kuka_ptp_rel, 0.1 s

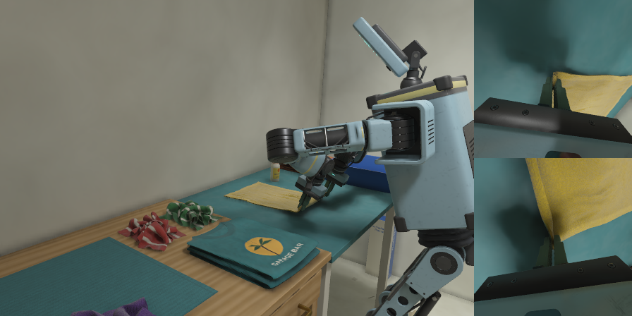R joints 82 34 -93 122 -139 87 1, 404 -108 842, 35 -1 -94, 94 0 35, 6. L joints 100 33 -114 124 46 -75 13, 400 121 843, 35 0 -94, 94 1 35, 5. Torso joints 466. Base. Camera -260 1378 1381, 60 -76 -24, -78 -63 2

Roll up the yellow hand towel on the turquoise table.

R: PTP_REL {A1 0.28, A2 -0.22, A3 0.80, A4 -1.44, A5 3.27, A6 -0.27, A7 -1.61}
R: GRIP(7.0)
L: PTP_REL {A1 0.26, A2 -0.06, A3 0.57, A4 -1.48, A5 3.67, A6 0.83, A7 -2.37}
L: GRIP(4.3)
